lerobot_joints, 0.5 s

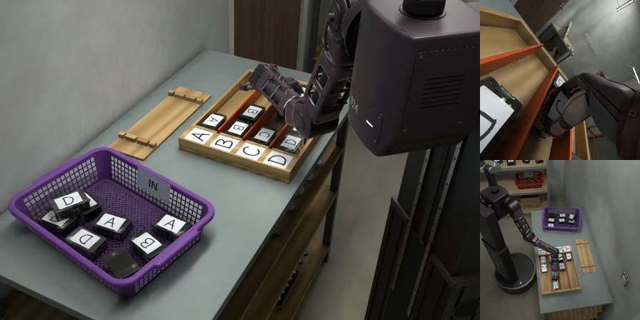R joints 2 17 79 72 -48 -67 59, 29 -629 54, -30 -7 -95, -62 -75 25, 78, tips 13 -7 104, 17 84 106, 4 84 105, -11 83 102, -23 80 90. Torso joints 852. Base. Camera 516 708 924, -20 -77 -61, -97 25 1
{"j1.pos": 1.9, "j2.pos": 16.7, "j3.pos": 78.8, "j4.pos": 72.2, "j5.pos": -47.8, "j6.pos": -66.8, "j7.pos": 59.2, "grip.pos": 97, "thumb_x.pos": 12.6, "thumb_y.pos": -7.0, "thumb_z.pos": 103.9, "index_x.pos": 17.2, "index_y.pos": 84.0, "index_z.pos": 105.5, "middle_x.pos": 3.6, "middle_y.pos": 83.8, "middle_z.pos": 105.5, "ring_x.pos": -10.9, "ring_y.pos": 83.0, "ring_z.pos": 102.4, "little_x.pos": -23.3, "little_y.pos": 80.3, "little_z.pos": 89.7, "t1.pos": 851.9, "forward.pos": 0.0, "left.pos": 0.0, "turn_left.pos": 0.0}

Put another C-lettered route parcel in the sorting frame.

{"j1.pos": 1.5, "j2.pos": 17.7, "j3.pos": 79.3, "j4.pos": 71.4, "j5.pos": -47.3, "j6.pos": -66.4, "j7.pos": 58.8, "grip.pos": 100, "thumb_x.pos": 12.6, "thumb_y.pos": -14.8, "thumb_z.pos": 100.9, "index_x.pos": 17.4, "index_y.pos": 91.6, "index_z.pos": 102.9, "middle_x.pos": 3.6, "middle_y.pos": 92.1, "middle_z.pos": 104.0, "ring_x.pos": -10.9, "ring_y.pos": 91.3, "ring_z.pos": 100.8, "little_x.pos": -23.7, "little_y.pos": 88.6, "little_z.pos": 85.1, "t1.pos": 851.9, "forward.pos": -0.2, "left.pos": -0.2, "turn_left.pos": 0.0}
